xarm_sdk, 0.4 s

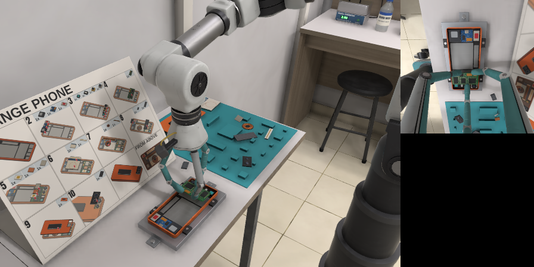R 391 166 45, -2 -6 -100, 84 -55 2, 34, tips 0 -22 198, 19 8 197, -23 13 199. Base. Camera 50 680 626, 43 -70 -56, -84 -54 3
arm.set_servo_cartesian([391.1, 165.7, 45.5, 178.9, 3.4, 56.8])
arm.set_gripper_position(163)
arm.move_thumb(0.0, -22.4, 197.9)
arm.move_index(18.7, 7.7, 197.4)
arm.move_middle(-23.2, 13.5, 198.9)
base.move(0.0, 0.0, 0.0)

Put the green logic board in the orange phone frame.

arm.set_servo_cartesian([391.4, 166.0, 31.3, 178.7, 3.7, 56.8])
arm.set_gripper_position(93)
arm.move_thumb(0.0, -19.9, 197.4)
arm.move_index(13.8, 7.8, 196.3)
arm.move_middle(-13.5, 7.6, 196.2)
base.move(0.1, 0.1, 0.0)
